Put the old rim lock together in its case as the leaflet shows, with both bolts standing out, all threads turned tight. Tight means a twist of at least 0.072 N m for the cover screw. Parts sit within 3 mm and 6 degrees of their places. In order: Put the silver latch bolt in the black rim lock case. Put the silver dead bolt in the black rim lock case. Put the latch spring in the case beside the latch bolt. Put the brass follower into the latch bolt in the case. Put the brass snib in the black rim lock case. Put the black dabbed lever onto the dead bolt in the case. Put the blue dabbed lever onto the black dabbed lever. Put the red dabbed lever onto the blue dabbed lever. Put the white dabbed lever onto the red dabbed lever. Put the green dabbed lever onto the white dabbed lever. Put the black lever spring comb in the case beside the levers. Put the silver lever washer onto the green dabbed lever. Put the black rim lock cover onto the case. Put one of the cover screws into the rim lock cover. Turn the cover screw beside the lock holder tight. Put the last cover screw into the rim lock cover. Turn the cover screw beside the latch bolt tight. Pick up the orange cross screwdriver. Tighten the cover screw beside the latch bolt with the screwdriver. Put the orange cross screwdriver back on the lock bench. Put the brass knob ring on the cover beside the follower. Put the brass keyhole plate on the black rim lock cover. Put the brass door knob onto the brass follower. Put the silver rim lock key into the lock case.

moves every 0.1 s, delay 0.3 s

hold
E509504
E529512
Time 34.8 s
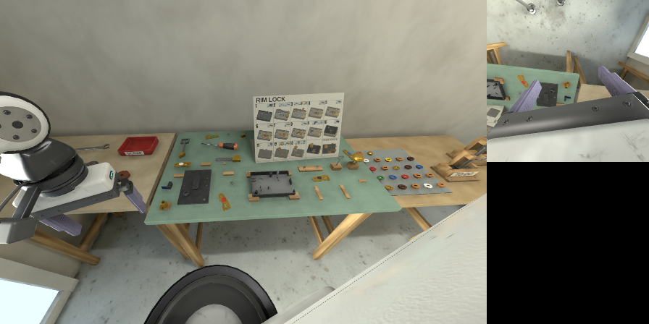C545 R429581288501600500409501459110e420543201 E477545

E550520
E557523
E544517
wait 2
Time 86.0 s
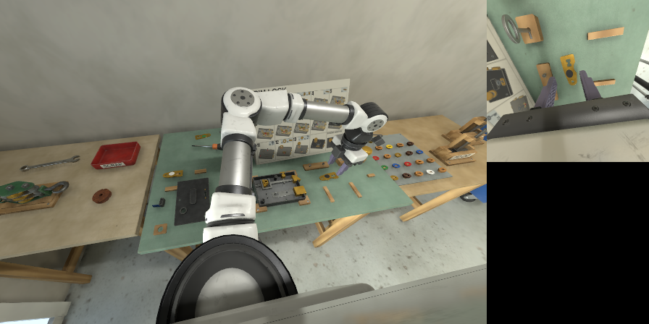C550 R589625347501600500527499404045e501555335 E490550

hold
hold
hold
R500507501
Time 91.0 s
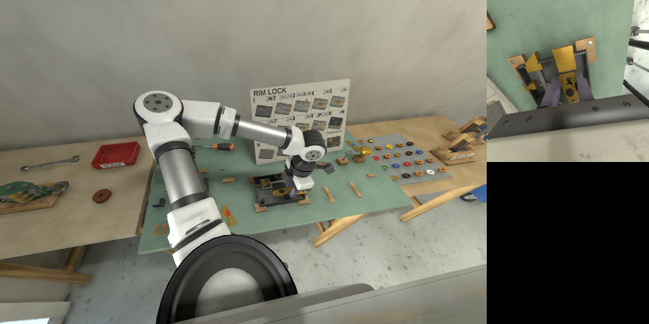C550 R541632326500600500519500402030e454550324 E490550

hold
R500500500500500500510
R500500500500500500507
hold
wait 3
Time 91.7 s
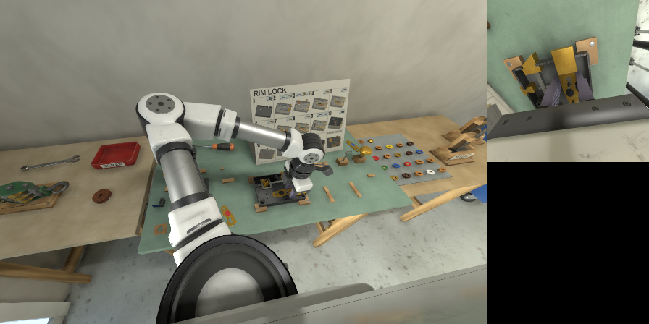C550 R541634326500600500518500402030e454551324 E490550

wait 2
R500493500
R500485500
R500478500
R499477500
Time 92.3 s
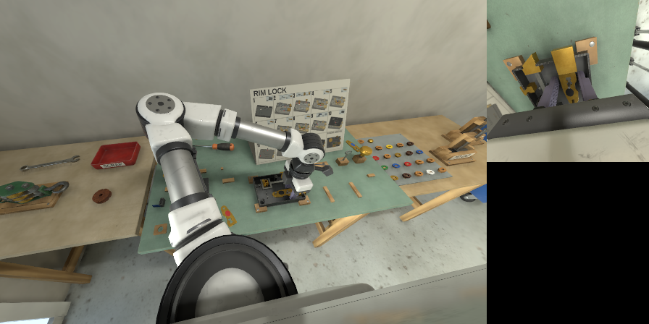C550 R541633326500600500518500402037e454550324 E490550

R500480500
R500486500
R500493500
hold
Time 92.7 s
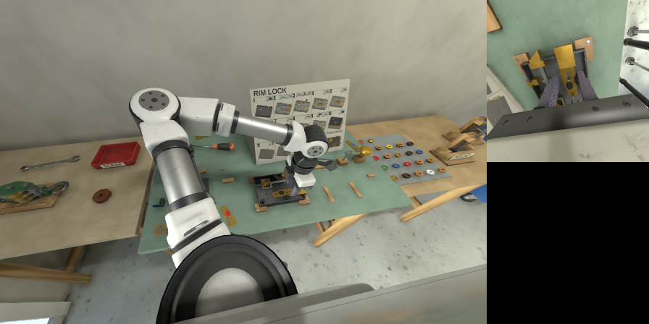C550 R541625326500600500518500402037e453546322 E490550

hold
hold
B499498500
B498494500
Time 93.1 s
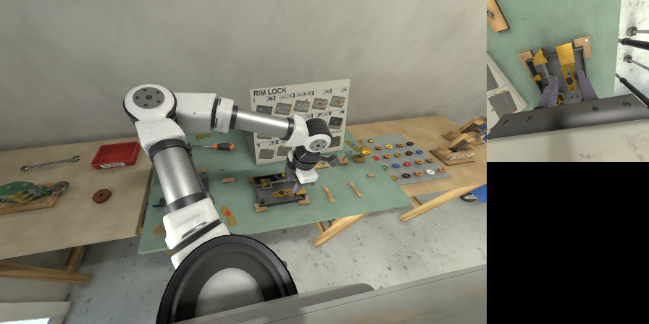C550 R541622326500600500519500402037e453545321 E490550

B496487500
B493480500
B491474500
B489468500
B488464500
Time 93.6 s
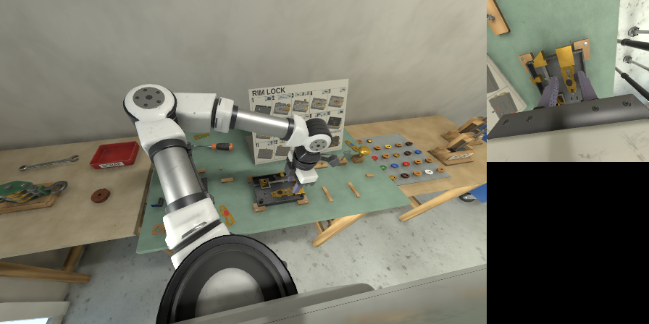C550 R541622326500600500519500402037e455545321 E490550

B486460500
B485457499
B485456499
B485456500
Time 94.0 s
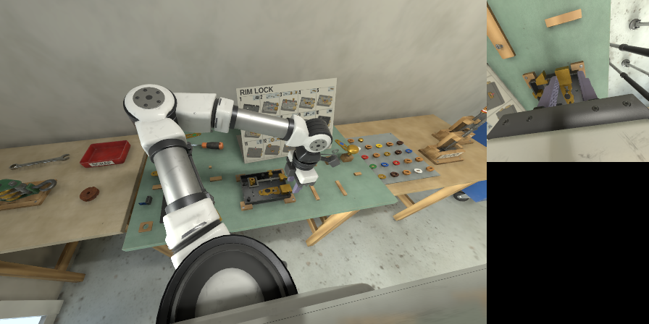C550 R541623326500600500519500402037e455545321 E490550

R500500500 B485457500
B486459500
B487462499
B489466500
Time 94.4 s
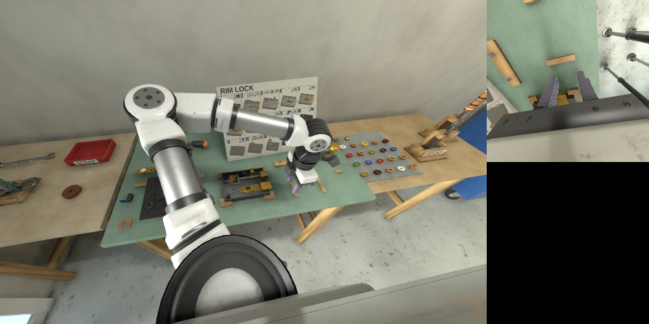C550 R541623326500600500519500402037e455545321 E490550

B490471500
B492477500
B494484500
B497491500
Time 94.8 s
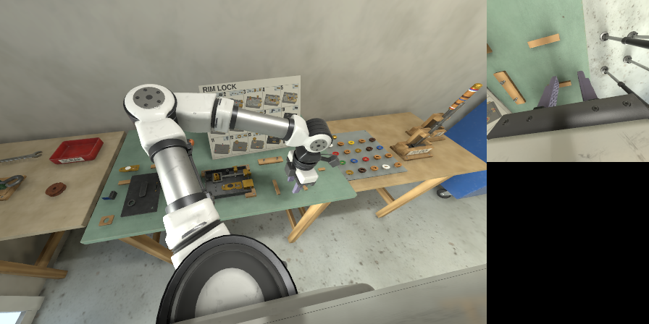C550 R541622326500600500519500402037e454545321 E490550

hold
hold
hold
hold
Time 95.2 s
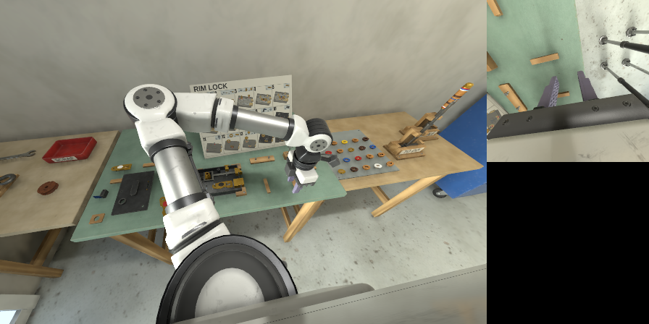C550 R541622326500600500519500402037e453545322 E490550

hold
R501488501500501500500
R504474505500504500508e500497499
R512462516500512500500e507500504
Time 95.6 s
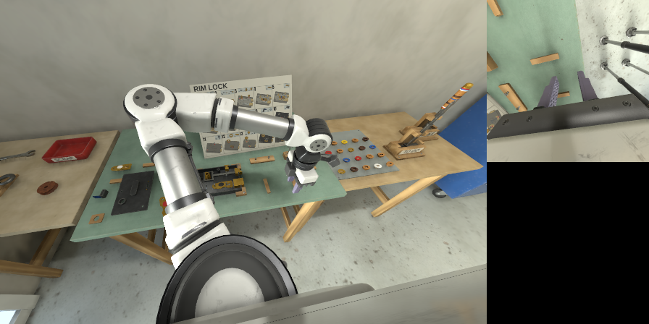C550 R541622326500600500518500402037e453545321 E490550

R521461528500521500500
R530469541500529500500
R535481548500535500500
R537492553500537500500
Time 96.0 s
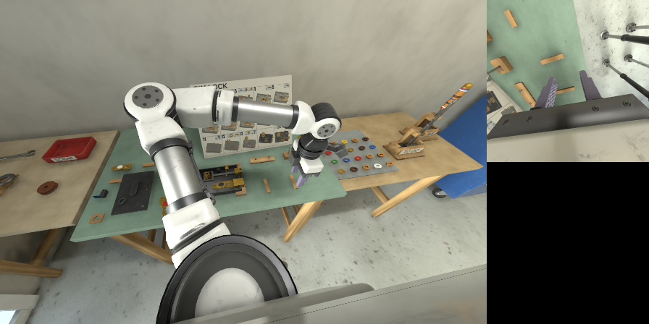C550 R547608334500600500498500400045e456545323 E490550

R537498555500538500500
R535500557501537500500
R532501559501535500500
R527501562501531499500
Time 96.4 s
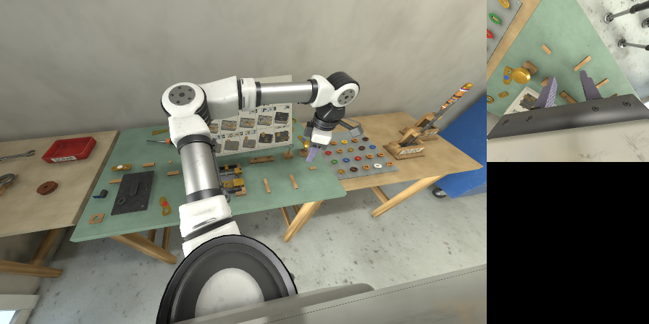C550 R560604352500600499455499411045e472549331 E490550

R523503563501527499500
R517510557501521500500
R512519549501516500500
R507528536501511500500
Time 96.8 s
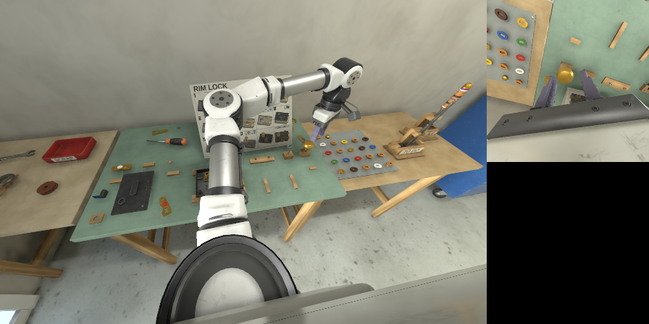C550 R572605379501600498419500441045e491555335 E490550

R504534524501507500500
R503536514502504500500
R502536509
R501531504501501500500
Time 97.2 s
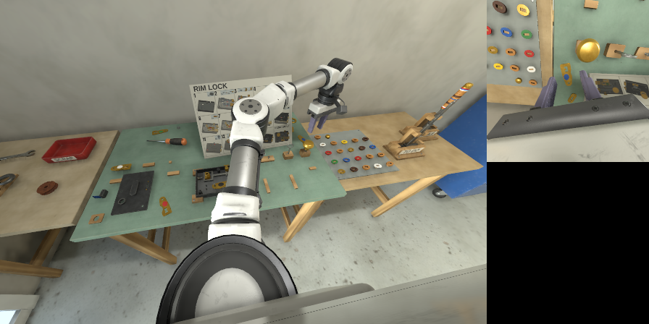C550 R574614391500600498412499453045e504561336 E490550

R500524502
R500514500
hold
hold
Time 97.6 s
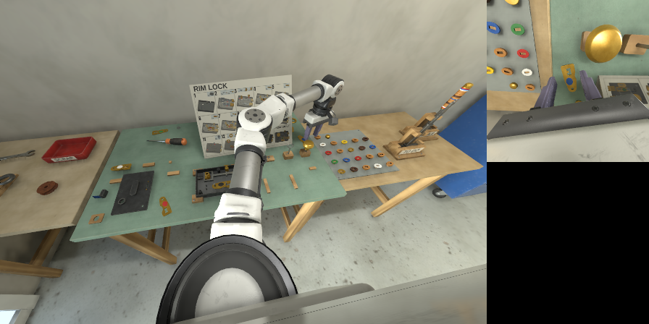C550 R575628394500600499411500455045e505568337 E490550

hold
hold
R500507501
R500514501500501500500
R500517501
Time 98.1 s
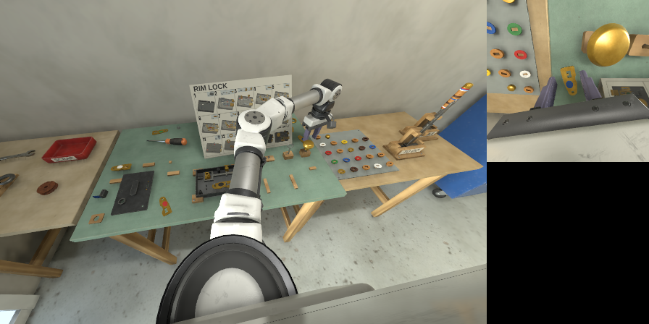C550 R575628394500600500411500455045e504568337 E490550

R500514500
R500510500
R500508500
R500505500
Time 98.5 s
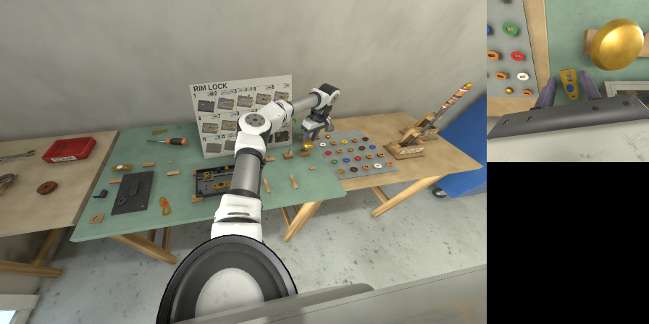C550 R575634394500600499410500456045e505571337 E490550

hold
hold
R500500500500500499460
R500500500500500499460
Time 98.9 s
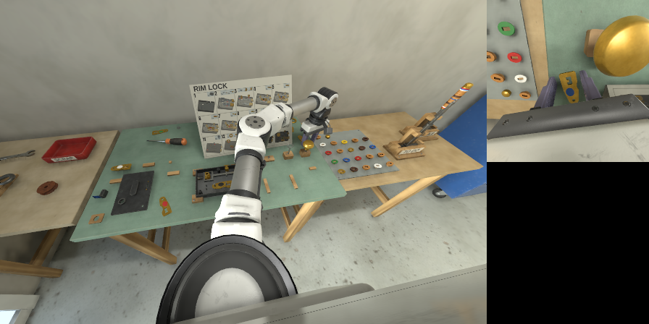C550 R575636394500600499410500456045e505572337 E490550

R500500500500500500460
hold
hold
hold
hold
